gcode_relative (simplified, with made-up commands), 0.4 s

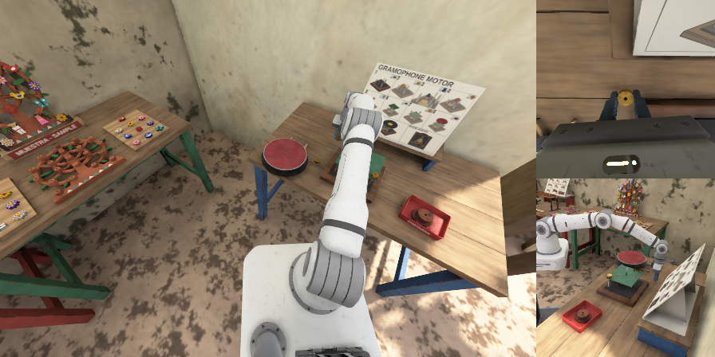R 749 -274 57, 0 0 -100, -52 -85 0, 26. Base. Camera -3 147 740, 58 -2 -81, -4 -100 0

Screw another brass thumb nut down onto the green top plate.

G91 G1 X-33.0 Y-15.2 Z39.0 A0.1 B0.3 C33.4 S0.0
